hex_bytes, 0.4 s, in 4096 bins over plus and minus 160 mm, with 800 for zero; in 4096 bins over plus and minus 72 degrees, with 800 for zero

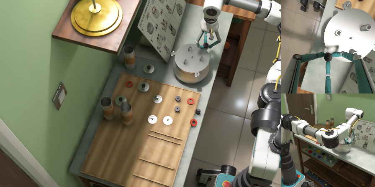R 252 1611 1125, 0 100 0, -87 0 49, 26, tips 0 -19 199, 17 10 199, -16 9 199. Base. Camera 1747, -4 88 47, 100 4 0

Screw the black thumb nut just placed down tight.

7F68028008008017F6F4980082F7F67C97D97EE8297E37F7800800800
